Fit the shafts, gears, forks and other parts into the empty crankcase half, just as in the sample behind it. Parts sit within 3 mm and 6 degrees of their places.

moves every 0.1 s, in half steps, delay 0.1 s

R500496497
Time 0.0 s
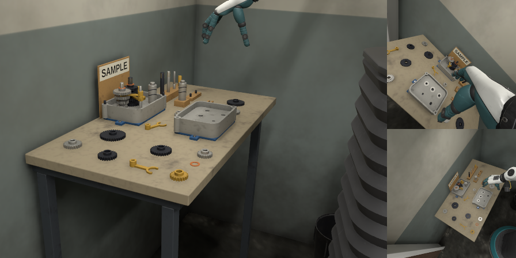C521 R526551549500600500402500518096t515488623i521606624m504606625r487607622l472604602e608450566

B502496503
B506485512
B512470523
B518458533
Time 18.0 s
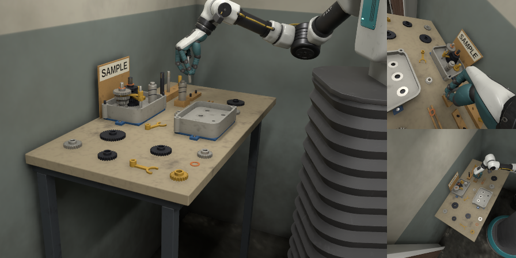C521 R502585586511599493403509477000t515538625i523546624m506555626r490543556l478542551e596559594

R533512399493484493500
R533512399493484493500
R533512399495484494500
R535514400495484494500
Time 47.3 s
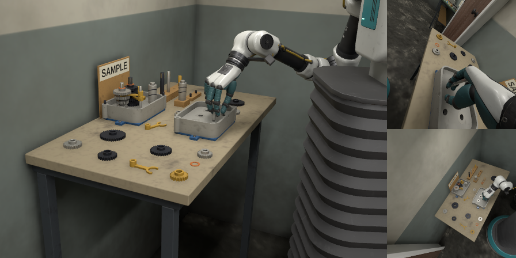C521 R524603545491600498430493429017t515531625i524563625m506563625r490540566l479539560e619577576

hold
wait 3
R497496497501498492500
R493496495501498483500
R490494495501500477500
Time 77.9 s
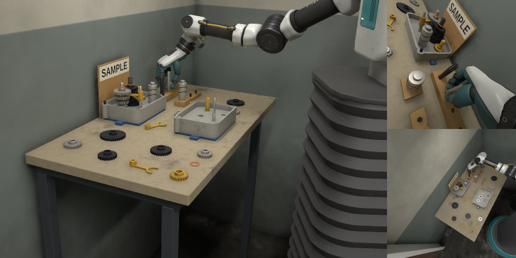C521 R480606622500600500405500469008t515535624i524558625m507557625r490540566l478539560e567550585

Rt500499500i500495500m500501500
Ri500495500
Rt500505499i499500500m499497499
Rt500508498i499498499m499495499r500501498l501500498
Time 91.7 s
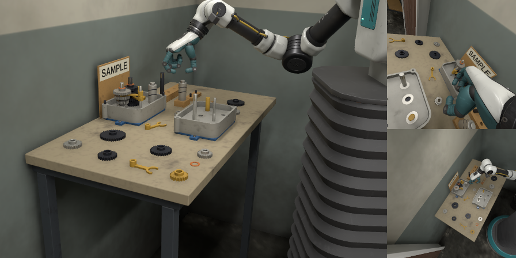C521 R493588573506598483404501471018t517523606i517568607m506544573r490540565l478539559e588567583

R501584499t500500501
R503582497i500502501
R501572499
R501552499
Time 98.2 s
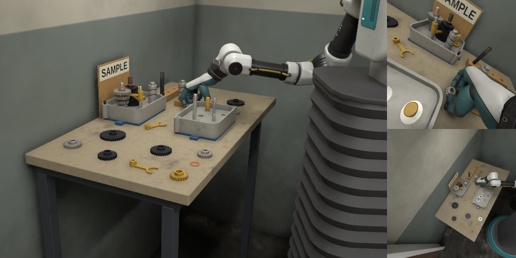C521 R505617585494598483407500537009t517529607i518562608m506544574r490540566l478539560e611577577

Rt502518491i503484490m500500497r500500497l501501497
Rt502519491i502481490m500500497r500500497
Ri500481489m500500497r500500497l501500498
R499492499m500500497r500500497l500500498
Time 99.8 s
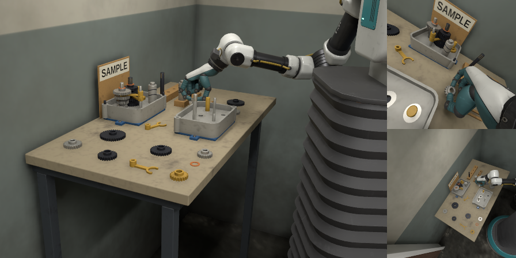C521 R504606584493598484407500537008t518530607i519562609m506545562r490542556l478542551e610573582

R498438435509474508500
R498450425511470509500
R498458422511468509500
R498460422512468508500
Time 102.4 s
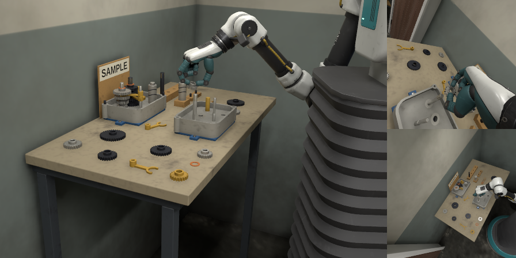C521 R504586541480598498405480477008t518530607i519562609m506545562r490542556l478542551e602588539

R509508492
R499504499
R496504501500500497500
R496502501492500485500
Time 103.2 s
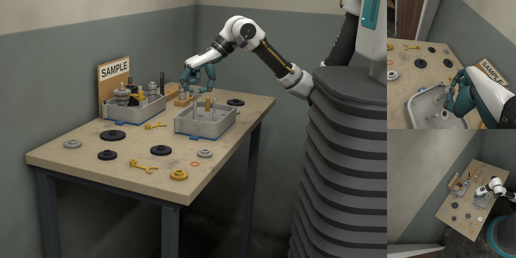C521 R505589541496599488403494479008t519530607i519561608m506545562r490543556l478542551e596585548

hold
hold
R503494497
hold
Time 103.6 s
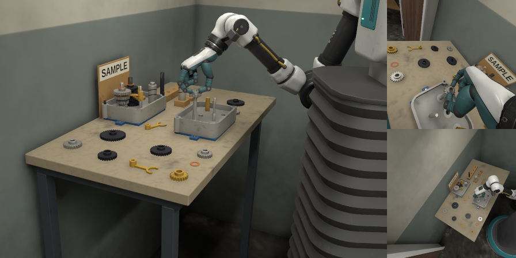C521 R505590541503599484402499479008t519530607i519561608m506545562r490543556l478542551e594585550

hold
R500520497
R500544497
R503558497
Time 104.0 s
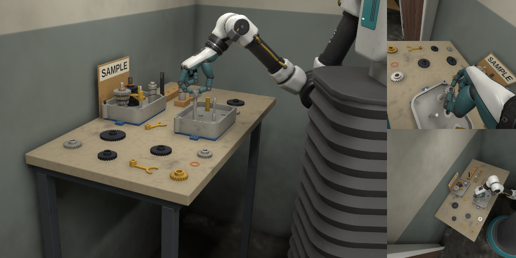C521 R505592541502599484402499479008t519530607i519561608m506545562r490543556l478542551e596585549

R503560497
R502556496499500499500
R500548497
R500534497
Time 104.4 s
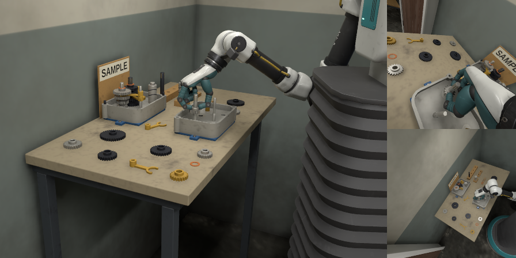C521 R506605541503599484402500479008t519530607i519561608m506545562r490543556l478542551e601587547

R502520496
R502508496
hold
hold
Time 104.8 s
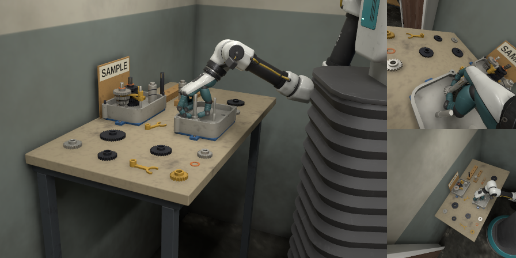C521 R505609541503599484402500479008t519530607i519562608m506545562r490543556l478542551e602587547

Rt501510495i501490495
R502498496t500500501i500499500
Rt500498500i500502500
Rt500496501i500504500
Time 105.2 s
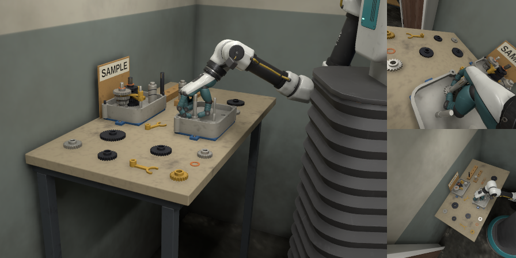C521 R506609541503599484402500479009t519530607i518562609m506545562r490543556l478542551e602587547

hold
Rt500498500
Rt500498500
R501482499
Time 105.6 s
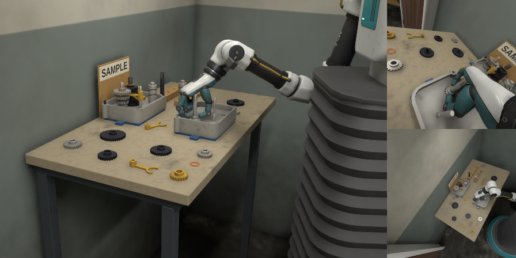C521 R506609540503599484402500479013t519527607i518566609m506545562r490543556l478542551e602587547

R501454499
R499422499t499501500m500499504r500499502l500499501
R499402499t499502499m500498507r500498506l501498505
R500402497t499502499m500498508r500499504l500498504
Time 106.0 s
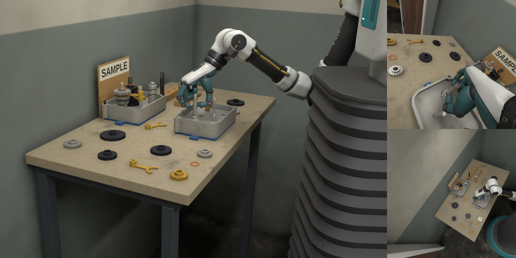C521 R505595541503599484402499479013t519527607i518566609m506543566r490542558l478541552e597586549

R501418499i499500499m500500506r500497504l501498504
R501446499t499501500m500501505r500498504l501499504
R500474497
Rl500501503
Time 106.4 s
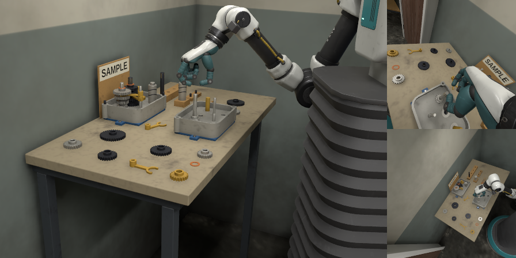C521 R506584541503599484402500479012t518528606i517566608m506543573r490539563l479539557e591584551

Rm500500501r500500502l500500502
Rr500501501
Rr500501501
Rt500497504i500504506m500500504
Rt500487514i498516515m499503521
Rt501473517i502529516m498523542
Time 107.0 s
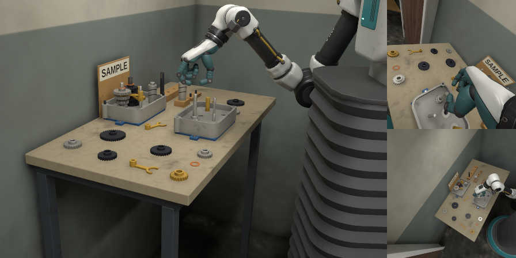C521 R505584540503599484402500479014t517527609i517569612m506543576r490540566l479539560e591584551

R501496499t499466512i505532510m500555545
Rt499472503i507522502m501554529
Rt497485499i505510499m502541509
Rt498494499i503503499m501518500
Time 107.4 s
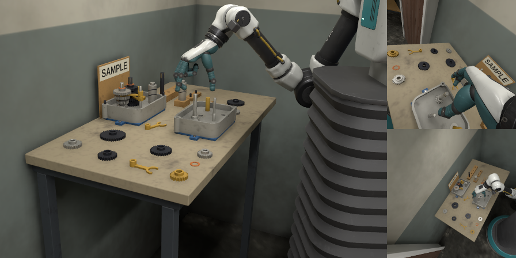C521 R505584541503599484402500479093t517491624i522603625m506594626r490540566l479539560e591584551

hold
hold
hold
R492486518503500500500t500505501i500494500m500494500
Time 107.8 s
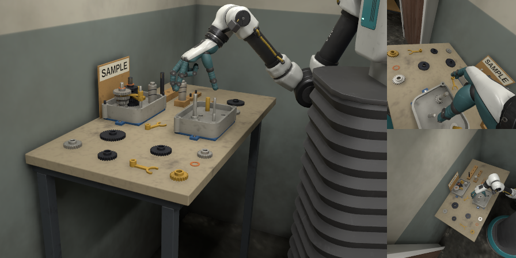C521 R505584541503599484402500479096t515488623i524604625m506606625r490540566l479539560e591584551

R483478541503502500500t500515501i500488500m500488500
R473482564504502502500t500515501i500488500m500488500
R470494575504502502500t500513500i500489500m500488500
R465498579506502500500t500512500i500487500m500488500
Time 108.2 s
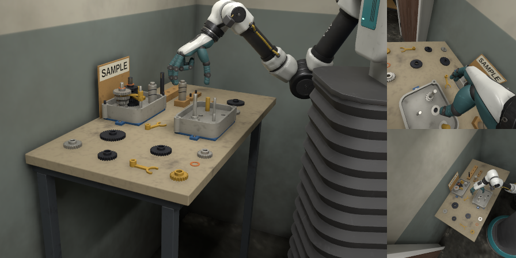C521 R500581553503599486402500480073t515503624i524591625m506593625r490540566l479539560e589578566

R467498577506504500500t500513500i500487500m500488500
R467500577507504502500t500513500i500488500m500488500
R467500577t500511500i500488500m500488500
R467500577505502503500t500509500i500495500m500489500
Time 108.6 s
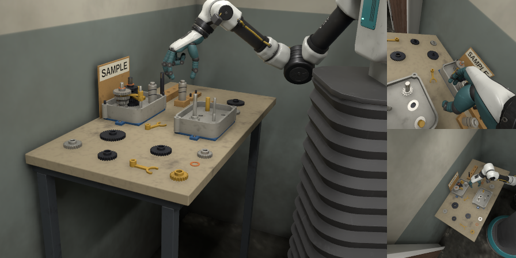C521 R494582568502599490402500482046t515517624i524577625m506580625r490540566l479539560e587572576

R467498580507504502500t500502500i500495500m500495500
R468500579507504502500t500502500m500496500
R467498577507502502500t500502500i500497500
R467498577507502502500t501514497i499493499m500493498r500500498l500501498
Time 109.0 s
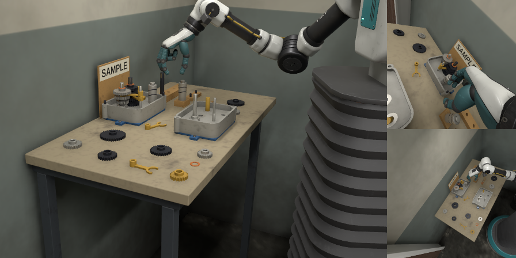C521 R486583587501600494401500484033t515522624i524570625m506571625r490540566l479539560e582563583

R467498577507502502500t500506499i500497499m500497499r501500500l501500500
R468500579507504502500t500498500i500501500m500501500r500500501
R470502575l500500501
R473510564504502502500
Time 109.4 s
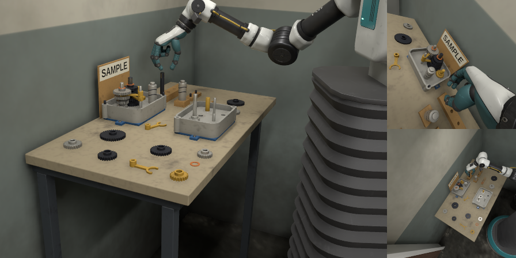C521 R478584604501600498401500486028t515525624i523568625m506569625r490540566l479539560e574557584

R480516547504502502500
R491512524i500501500
R498502507
R501496499503500500500
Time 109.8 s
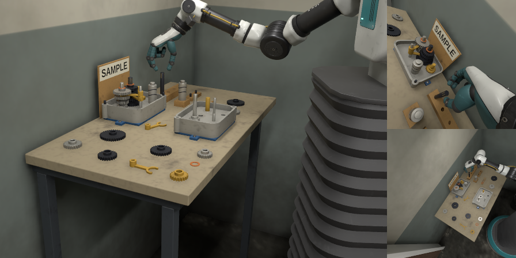C521 R475586611500600499401500486031t515523624i524570625m506570625r490540566l478539560e570554584

hold
hold
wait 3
R504496496
hold
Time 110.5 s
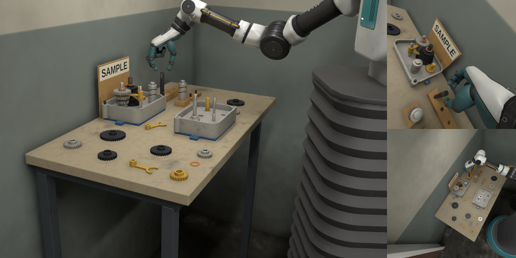C521 R475586611500600500401500486031t515523624i524570625m506570625r490540566l478539560e570554583

R506496498
hold
hold
hold
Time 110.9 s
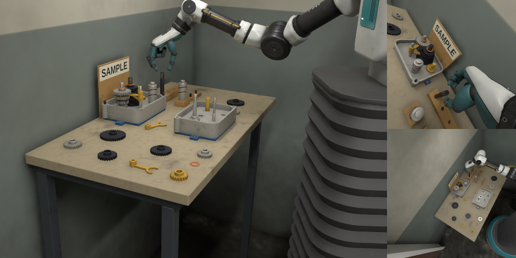C521 R476586611500600500401500486031t515523624i524570625m506570625r490540566l478539560e570555584

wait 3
R501520499
R500544500
R501564499
R501568499
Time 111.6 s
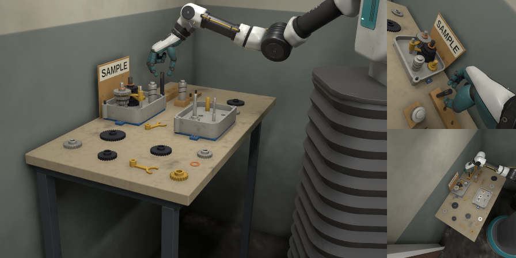C521 R475595611500600500401500486031t515523624i524570625m506570625r490540566l478539560e570556582

R503564497
R503552497
R503528497
hold
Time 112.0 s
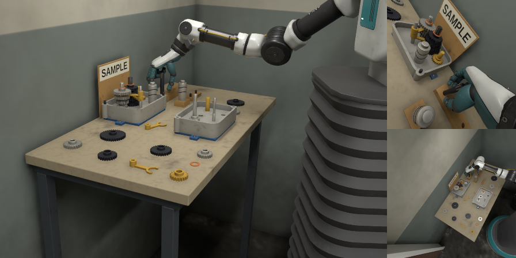C521 R475606611501600500401500486031t515523624i524570625m506570625r490540566l478539560e570558579

hold
hold
Rt500504500i500496500m500496500
hold
Rt500504500i500496500m500496500
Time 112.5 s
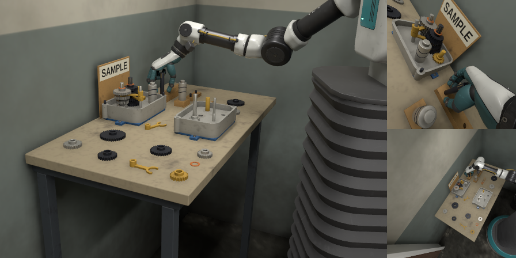C521 R475606611500600500401500486026t515526624i524567625m506567625r490540566l478539560e570559579

Rt500504500i500496500m500496500
Ri500496500m500496500
Rt500503500i500496500m500496500
Rt500503500i500495500m500496500
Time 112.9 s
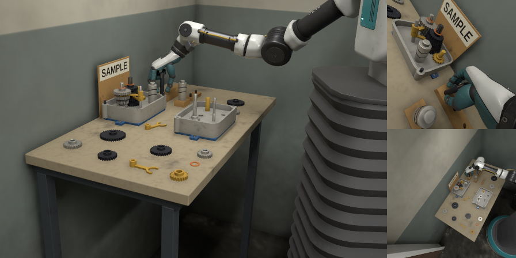C521 R475606611500600500401500486018t515530624i524563625m506563625r490540566l478539560e570559579

Rt500503500i500496500m500496500
Rt500503500i500495500m500496500
Rt500504500i500495500m500496500
Ri500495500m500496500
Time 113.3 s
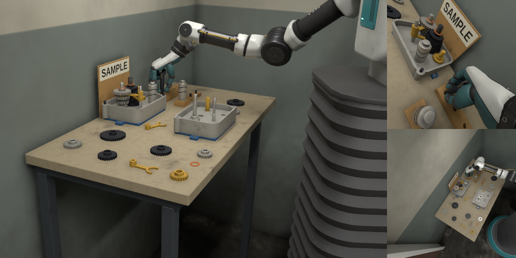C521 R475606611500600500401500486010t516533624i524557626m506558625r490540566l478539560e570558579

Rt499500500i500499500m501500500
Rt500504499i499498499m500499499r500500499l501500499
Rt501509497i499497498m500497498r500500497l501500497
hold
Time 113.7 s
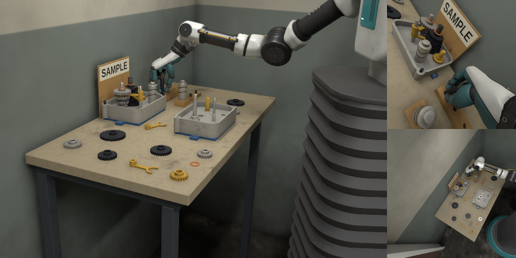C521 R475606611500600500401500486008t515534624i524556625m506558625r490540565l479539559e570558579

Rt501509498i499496499m500495499r500500497
Ri499495499m500495498r500500497l501500498
Rl501500498
Rr500500497l500500498
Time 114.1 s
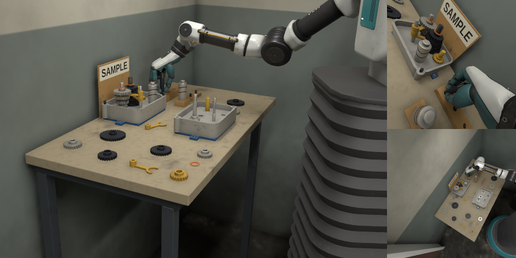C521 R475606611500600500401500486007t516534624i524556626m507557625r490540561l479539556e570559579

Rr500500497l500500498
hold
Rr500501497l500501498
hold
hold
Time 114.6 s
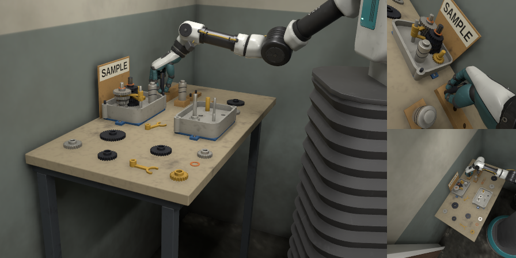C521 R475606611500600500401500486007t516534625i524556626m507557625r490541558l479540553e570558579

R501490499r500501499l500501499
R501484499
R501466499
R503456497r499501499l500501499
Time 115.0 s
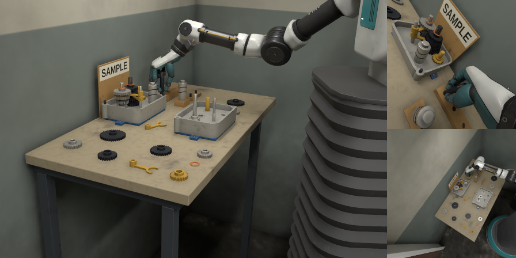C521 R475604611500600500401500486007t516534625i524556626m507557625r490541557l478541552e570558580

R503464497
R503482497
hold
hold
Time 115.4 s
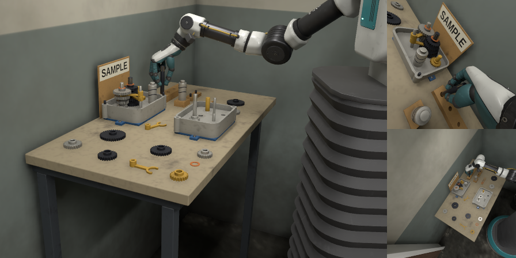C521 R475600611500600500401500486007t516534625i524556626m507557625r490542556l478542551e570558581

hold
R511472485499500499500
R521450466496498496500
R538454437493498493500
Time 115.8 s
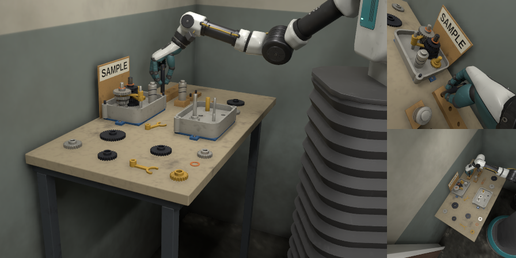C521 R477595608502600499401502486007t516534625i524556626m507557625r490542556l478542551e572558582

R549476414489498488500
R558490403490498485500
R557490402488496484500
R556492400487496485500
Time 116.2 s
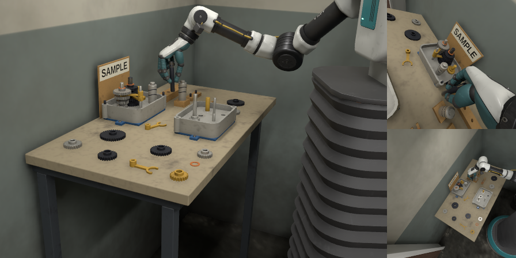C521 R488592589511599492402510484007t516534625i524556626m507557625r490542556l478542551e581564582

R556492400487496485500
R557494399488498484500
R557492399488498484500
R556494400487496485500
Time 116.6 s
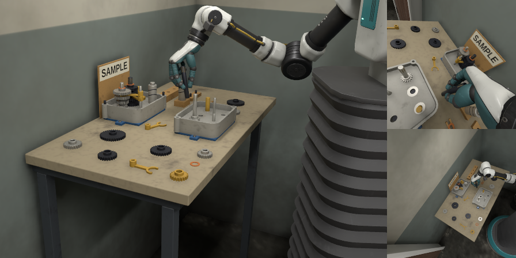C521 R500591569521596485404518481007t516534625i524556626m507557625r490542556l478542551e587571577

R554500404487496485500
R540520427491498487500
R524536455
R511528479497498497500
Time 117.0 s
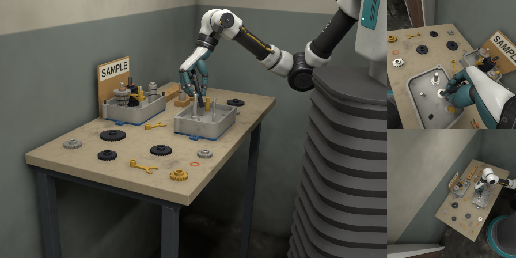C521 R509595553529593479406525478007t516534625i524556626m507557625r490542556l478542551e590577568

hold
hold
hold
R500496497
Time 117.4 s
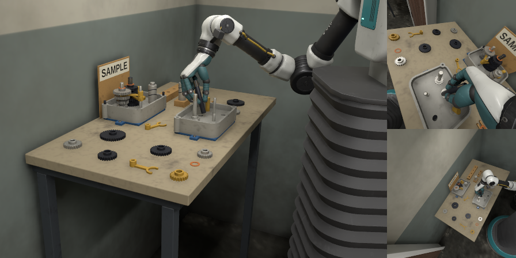C521 R509597553530593478406525477007t516534625i524556626m507557625r490542556l478542551e591578567

hold
hold
hold
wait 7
R494504502505502503500
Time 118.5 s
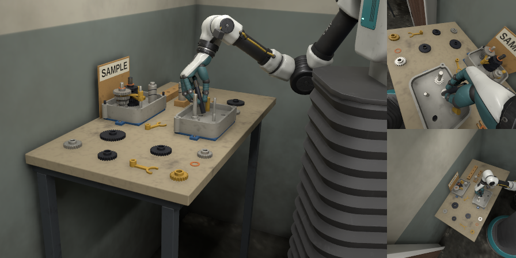C521 R509597553530593478406525477007t516534625i524556626m507557625r490542556l478542551e591578567

R488510505510502505500
R491508502508500503500
R499504499
R503500497504500504500
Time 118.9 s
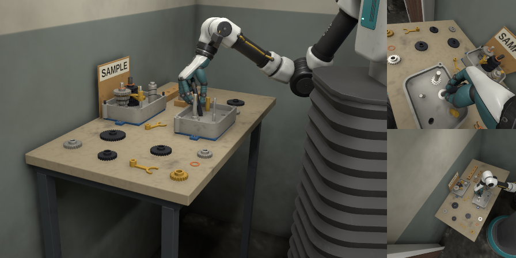C521 R507599554528595483405524479007t516534625i524556626m507557625r490542556l478542551e590579564

R506500498506500510500
R510498494510500518500
R513496488517500525500
R516496485521500530500
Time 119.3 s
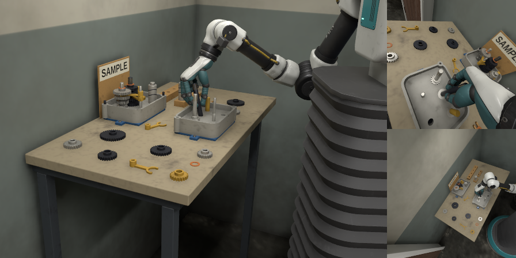C521 R508600554519597488403516480007t516534625i524556626m507557625r490542556l478542551e593581563

R516498485521500530500
R512498492513500518500
Rt502509497i500496499m499496499r500501500
R500496500501500501500
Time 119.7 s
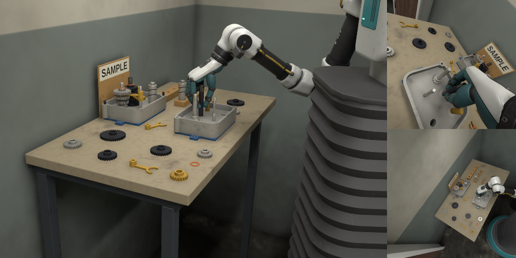C521 R510600552503600500402503481007t516534625i524556626m507557625r490542556l478542551e603586554

hold
hold
R502502496501498501500
R503510495503498503500
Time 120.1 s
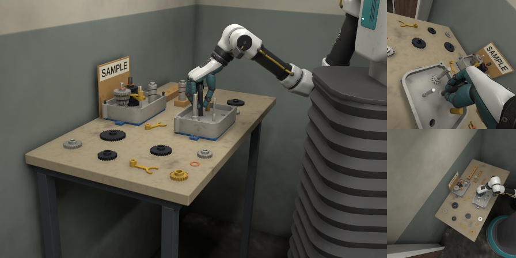C521 R510600552502600500402502481007t517535624i525556626m506557626r490543556l478542551e604586554

R504512496503500503500t499507498i498495498
R503510497
hold
hold
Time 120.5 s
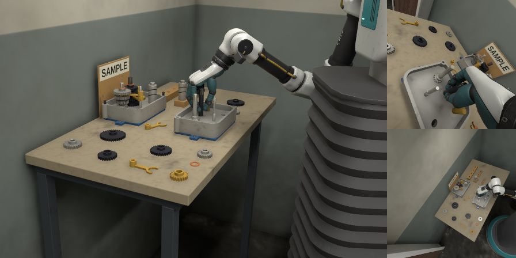C521 R511603552501600501402501481007t516535624i524556626m506557625r490543556l478542551e606586553

hold
Rt500504499i500498499m500498499
Rt500501500i500499500m500499500
Rt500498500i500502500m500502500
Rt500496500i500504500m500505500
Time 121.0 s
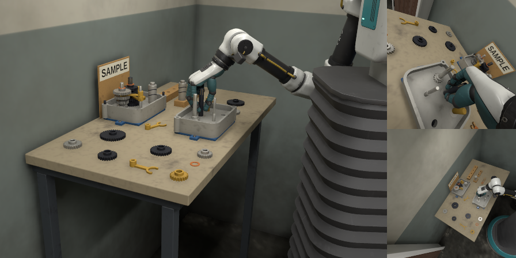C521 R511603552501600501402501481009t516533625i524557626m506557626r490543556l478542551e606586553

Rt500493500i500510500m500509500r500499502l500499501
Rt499494500i499509500m500508500r500498504l501498505
Rt499498500i499505500m500504500r500499503l500499503
R500496497r500499506l501498505
